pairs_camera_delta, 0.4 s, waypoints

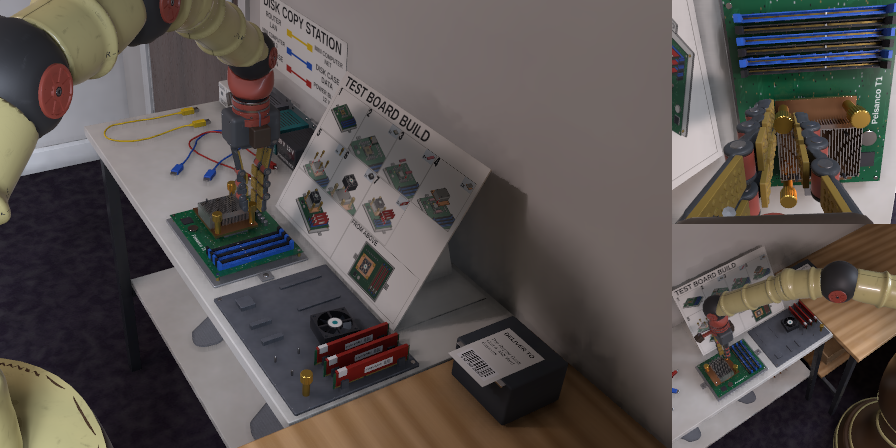R -154 -47 1426, -6 83 56, -87 23 -44, 16. Camera 830, 4 -83 -55

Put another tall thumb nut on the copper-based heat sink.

position x=+1 y=+1 z=+0 rotation rx=-0.5 ry=+7.1 rz=+4.7 grip=+15
